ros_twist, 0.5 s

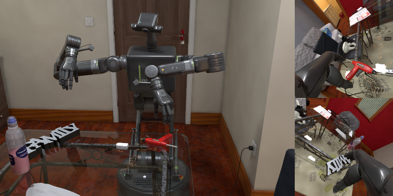R 366 -386 253, 0 0 -100, 100 0 0, 96, tips 15 -12 123, 21 106 124, 4 106 125, -13 107 122, -28 104 102. L 480 71 124, 0 0 -100, -82 -57 0, 77, tips 15 -3 126, 24 -94 126, 6 -96 126, -10 -40 64, -21 -39 58. Camera 1723 112 685, -93 -8 -35, -8 100 -1

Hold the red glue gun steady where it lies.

right_twist: {linear: {x: 0.000, y: 0.000, z: 0.000}, angular: {x: 0.00, y: 0.00, z: 0.00}}
right_gripper: {position: 0.096}
right_thumb: {thumb_x: 0.000, thumb_y: 0.000, thumb_z: 0.000}
right_index: {index_x: 0.000, index_y: 0.000, index_z: 0.000}
right_middle: {middle_x: 0.000, middle_y: 0.000, middle_z: 0.000}
right_ring: {ring_x: 0.000, ring_y: 0.000, ring_z: 0.000}
right_little: {little_x: 0.000, little_y: 0.000, little_z: 0.000}
left_twist: {linear: {x: 0.015, y: 0.013, z: -0.101}, angular: {x: -0.01, y: -0.01, z: 0.58}}
left_gripper: {position: 0.088}
left_thumb: {thumb_x: 0.000, thumb_y: 0.012, thumb_z: -0.002}
left_index: {index_x: 0.000, index_y: -0.006, index_z: -0.001}
left_middle: {middle_x: 0.000, middle_y: -0.006, middle_z: 0.000}
left_ring: {ring_x: 0.000, ring_y: 0.000, ring_z: 0.003}
left_little: {little_x: 0.000, little_y: 0.000, little_z: 0.004}
